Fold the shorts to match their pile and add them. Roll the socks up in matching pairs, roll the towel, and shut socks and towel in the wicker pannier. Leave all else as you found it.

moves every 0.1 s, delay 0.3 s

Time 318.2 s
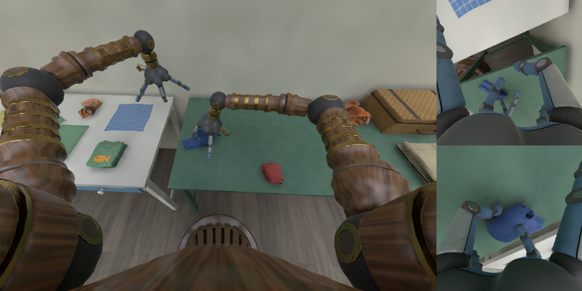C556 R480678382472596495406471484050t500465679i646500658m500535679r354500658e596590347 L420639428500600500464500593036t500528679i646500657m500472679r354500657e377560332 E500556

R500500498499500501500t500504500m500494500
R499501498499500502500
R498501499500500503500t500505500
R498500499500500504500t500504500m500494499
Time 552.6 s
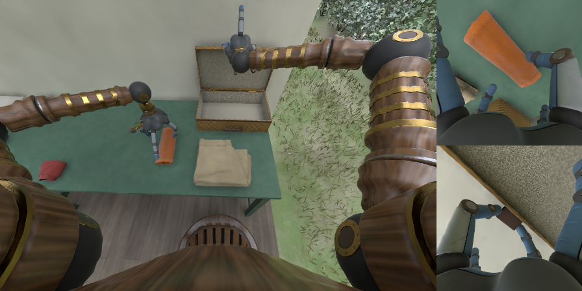C556 R524585467502518598400500502053t500464677i639500661m501537678r361500662e609544345 L423662373500600500400500493100t500559679i646500657m500440679r354500657e349569303 E500556

R504501505502501500500
R504501505e494504503
R504501505501500500500
R503501504501500500500
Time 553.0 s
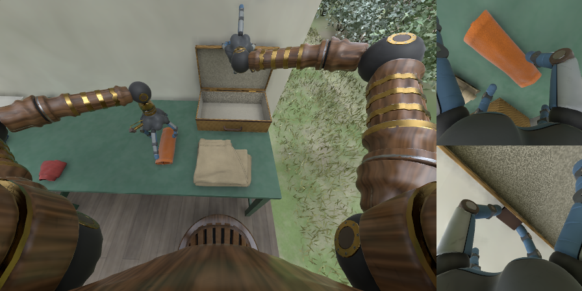C556 R524585470503516599400500503053t500464677i639500661m501537678r361500662e608545345 L423662373500600500400500493100t500559679i646500657m500440679r354500657e349569303 E500556

R503501504502501500500
R503501504
R504501505501500500500
R504501505502500500500
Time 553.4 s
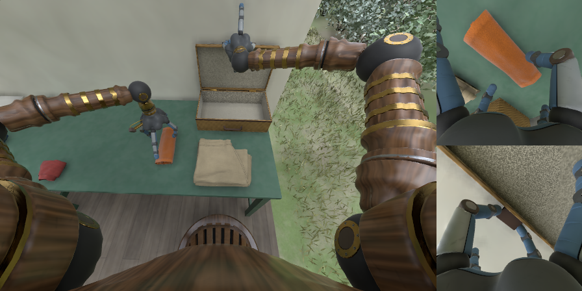C556 R524585472502514599400500502053t500464677i639500661m501537678r361500662e607546346 L423661373500600500400500493100t500559679i646500657m500440679r354500657e349569303 E500556

R504501504
R503501504501501500500
R503501503
R503501502
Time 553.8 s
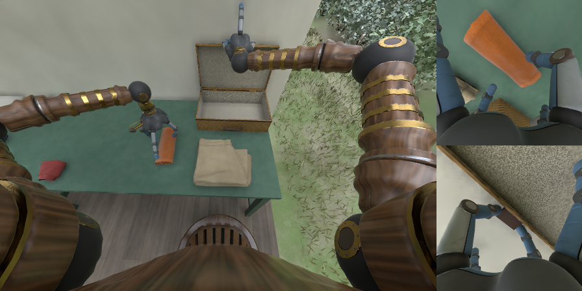C556 R524585475502511599400500502053t500464677i639500661m501537678r361500662e606547347 L423661373500600500400500493100t500559679i646500657m500440679r354500657e349568303 E500556

R503501501
R503501502
R503501503
R502500499500500500500
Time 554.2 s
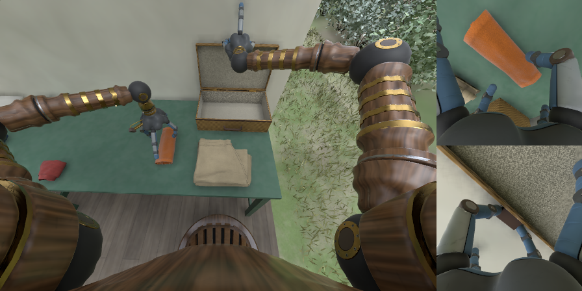C556 R525585477503510599400500503053t500464677i639500661m501537678r361500662e605548347 L423661373500600500400500493100t500559679i646500657m500440679r354500657e349569303 E500556

hold
hold
hold
hold
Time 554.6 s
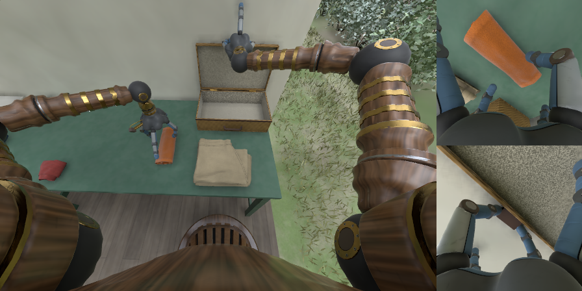C556 R524585477502511599400500502053t500464677i639500661m501537678r361500662e605549347 L423661373500600500400500493100t500559679i646500657m500440679r354500657e349569303 E500556

hold
R503501499t500515494m500477490r499500499 L500505498t500503500m500497500
Rt500505498m500492497 L500511497t500508500m500492500
R503501499t500499500m500501500r501500500 L500513497t500508500
Rt500499500r501500501 L500513498
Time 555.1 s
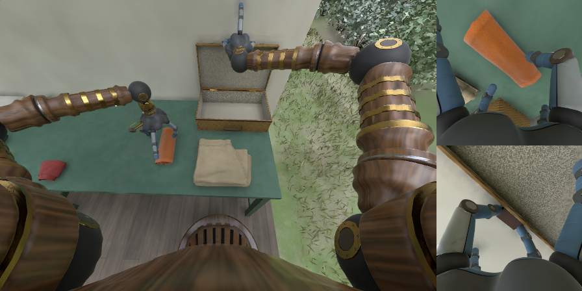C556 R524585477502511599400500502053t500464677i639500661m501537678r361500662e605549347 L423661373500600500400500493100t500559679i646500657m500440679r354500657e348569303 E500556

Rt500498500m500501500 L500513498
Rt500497500m500501500 L501513498501501500500
Rt500494500i501500500m500505500r499500499 L501513499
Rt500491501i504500498m500510500r497500498 L501513499
